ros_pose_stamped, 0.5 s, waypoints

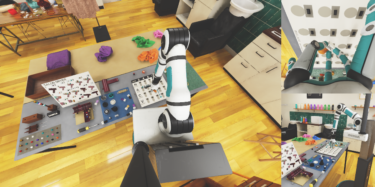R 467 -2 881, 2 1 -100, 80 -60 1, 23, tips 0 -13 148, 112 -36 129, 12 22 148, -10 18 146, -112 -36 129. Base. Camera 4 181 1799, 42 -4 -90, -10 -100 0
pose: {position: {x: 0.4673, y: -0.0017, z: 0.8810}, orientation: {x: 0.895, y: 0.447, z: 0.009, w: 0.000}}
gripper: {position: 0.0231}
thumb: {thumb_x: 0.0000, thumb_y: -0.0134, thumb_z: 0.1480}
index: {index_x: 0.1116, index_y: -0.0365, index_z: 0.1293}
middle: {middle_x: 0.0116, middle_y: 0.0215, middle_z: 0.1477}
ring: {ring_x: -0.0101, ring_y: 0.0181, ring_z: 0.1464}
little: {little_x: -0.1116, little_y: -0.0365, little_z: 0.1294}
base: {forward: 0.0000, left: 0.0000, turn_left: 0.000}

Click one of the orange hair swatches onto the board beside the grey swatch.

pose: {position: {x: 0.5170, y: -0.1311, z: 0.8792}, orientation: {x: 0.988, y: 0.153, z: 0.006, w: 0.008}}
gripper: {position: 0.0076}
thumb: {thumb_x: 0.0000, thumb_y: 0.0117, thumb_z: 0.1323}
index: {index_x: 0.1119, index_y: -0.0366, index_z: 0.1291}
middle: {middle_x: 0.0019, middle_y: 0.0024, middle_z: 0.1369}
ring: {ring_x: -0.0021, ring_y: 0.0000, ring_z: 0.1359}
little: {little_x: -0.1119, little_y: -0.0366, little_z: 0.1291}
